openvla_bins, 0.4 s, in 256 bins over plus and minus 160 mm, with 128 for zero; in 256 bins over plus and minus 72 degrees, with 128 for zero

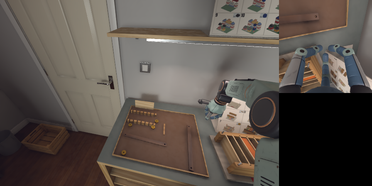R 451 154 728, 3 70 71, 78 -46 42, 19, tips 0 -18 147, 15 9 146, -15 9 146. Base. Camera 1573, 0 -80 -60

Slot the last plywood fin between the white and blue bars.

78 96 171 132 110 107 35 128 128 128 128 128 128 128 128 128 128 128 128
